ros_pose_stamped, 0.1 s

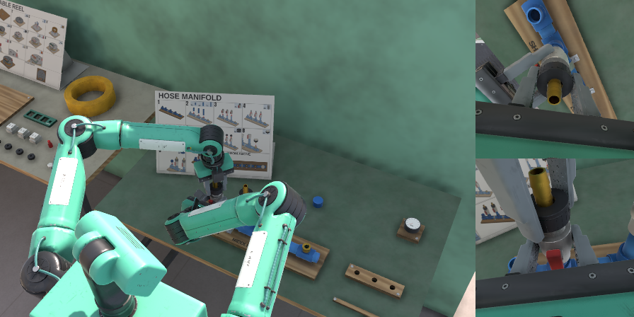R 609 118 133, 94 1 -34, 1 -100 0, 41. L 610 117 176, 0 1 -100, 77 -63 -1, 41. Base. Camera -299 -540 1443, 59 37 -71, 49 -87 -5
right_pose: {position: {x: 0.6091, y: 0.1185, z: 0.1325}, orientation: {x: -0.818, y: -0.006, z: -0.575, w: 0.002}}
right_gripper: {position: 0.0413}
left_pose: {position: {x: 0.6104, y: 0.1174, z: 0.1762}, orientation: {x: -0.904, y: -0.428, z: -0.004, w: 0.005}}
left_gripper: {position: 0.0412}
base: {forward: 0.0000, left: 0.0000, turn_left: 0.000}

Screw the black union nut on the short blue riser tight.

right_pose: {position: {x: 0.6093, y: 0.1177, z: 0.1315}, orientation: {x: -0.818, y: -0.006, z: -0.574, w: 0.001}}
right_gripper: {position: 0.0320}
left_pose: {position: {x: 0.6111, y: 0.1171, z: 0.1761}, orientation: {x: -0.978, y: -0.208, z: 0.002, w: 0.003}}
left_gripper: {position: 0.0355}
base: {forward: 0.0000, left: 0.0001, turn_left: 0.000}
